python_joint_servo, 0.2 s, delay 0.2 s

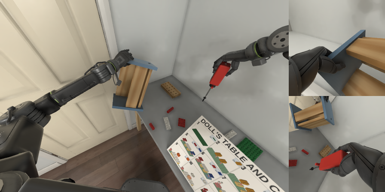R joints 104 63 -89 93 97 -64 -12, 581 -293 1164, 10 -9 -99, 77 64 2, 37, tips 9 19 104, 27 65 108, 9 72 108, -12 59 104, -23 56 92. L joints 59 49 -59 100 6 -19 32, 680 162 1137, 86 -8 -50, -34 64 -69, 8, tips 26 -33 104, 19 -58 108, 2 -50 107, -10 -45 102, -25 -78 91. Torso joints 770. Base. Camera 138 10 1439, 67 8 -73, 12 -99 0
right.servo_j([1.816, 1.095, -1.551, 1.618, 1.685, -1.116, -0.202])
right.gripper.move(0.037)
right.move_thumb(0.009, 0.019, 0.104)
right.move_index(0.027, 0.065, 0.108)
right.move_middle(0.009, 0.072, 0.108)
right.move_ring(-0.012, 0.059, 0.104)
right.move_little(-0.023, 0.056, 0.092)
left.servo_j([1.029, 0.862, -1.028, 1.744, 0.112, -0.325, 0.551])
left.gripper.move(0.008)
left.move_thumb(0.026, -0.033, 0.104)
left.move_index(0.019, -0.058, 0.108)
left.move_middle(0.002, -0.050, 0.107)
left.move_ring(-0.010, -0.045, 0.102)
left.move_little(-0.025, -0.078, 0.091)
torso.move(0.770)
base.move(0.000, 0.000, 0.000)

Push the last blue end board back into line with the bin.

right.servo_j([1.818, 1.101, -1.550, 1.627, 1.684, -1.116, -0.198])
right.gripper.move(0.022)
right.move_thumb(0.014, 0.051, 0.092)
right.move_index(0.025, 0.054, 0.107)
right.move_middle(0.006, 0.049, 0.102)
right.move_ring(-0.012, 0.056, 0.104)
left.servo_j([1.032, 0.870, -1.026, 1.760, 0.119, -0.334, 0.555])
left.gripper.move(0.000)
left.move_thumb(0.021, -0.064, 0.087)
left.move_index(0.018, -0.051, 0.106)
left.move_middle(0.004, -0.043, 0.104)
left.move_ring(-0.010, -0.044, 0.101)
left.move_little(-0.025, -0.078, 0.090)
